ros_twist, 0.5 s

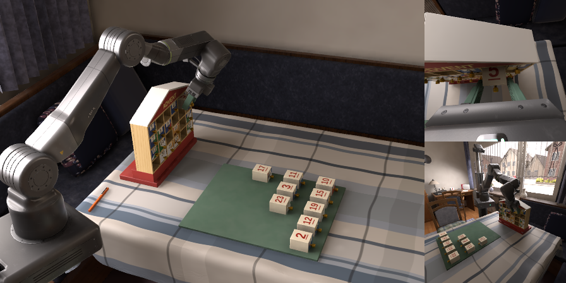R 742 99 216, -17 48 -86, 94 34 0, 53. Base. Camera -463 -1225 1134, 60 61 -52, 69 -72 -5

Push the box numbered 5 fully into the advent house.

twist: {linear: {x: 0.011, y: -0.031, z: 0.000}, angular: {x: 0.13, y: 0.04, z: 0.00}}
gripper: {position: 0.053}
cmd_vel: {linear: {x: 0.000, y: 0.000}, angular: {z: 0.000}}
